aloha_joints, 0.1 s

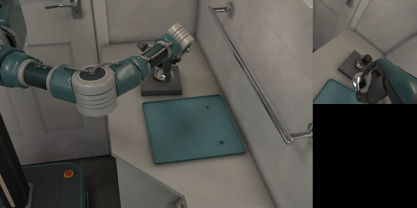R joints 96 39 -98 85 123 -61 -51, 567 -46 144, 0 0 -100, 3 100 0, 35, tips 15 13 125, 15 81 126, 6 44 66, -10 42 59, -21 41 53. Torso joints 629. Base. Camera 378 -1001 879, 12 73 -67, 99 -15 1
[1.678, 0.678, -1.702, 1.479, 2.144, -1.058, -0.887, 0.36, 0.015, 0.013, 0.125, 0.015, 0.081, 0.126, 0.006, 0.044, 0.066, -0.010, 0.042, 0.059, -0.021, 0.041, 0.053, 0.629, 0.000, 0.000, 0.000]

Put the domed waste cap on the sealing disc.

[1.674, 0.510, -1.652, 1.336, 2.210, -1.189, -1.036, 0.21, 0.015, 0.018, 0.124, 0.015, 0.076, 0.126, 0.006, 0.044, 0.066, -0.010, 0.042, 0.058, -0.021, 0.040, 0.053, 0.628, 0.000, 0.000, 0.000]
